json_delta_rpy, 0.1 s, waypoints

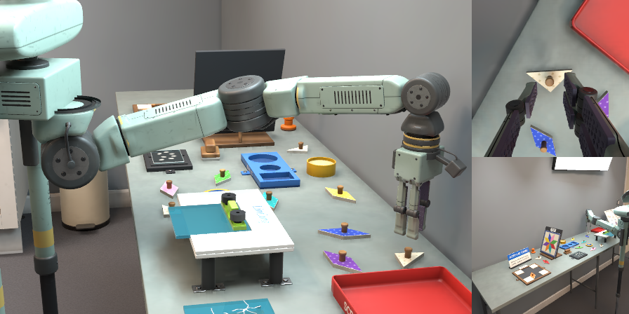R 891 -48 80, 0 0 -100, -62 -78 0, 34. Base. Camera 685 -1289 589, -10 95 -30, 99 10 1

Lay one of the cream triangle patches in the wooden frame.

{"arm": {"position": {"x": 3.4, "y": -1.1, "z": -10.0}, "rotation": {"roll": 0.0, "pitch": -0.5, "yaw": 0.0}}, "base": {"forward": -0.5, "left": 0.3, "turn_left": 0.0}}
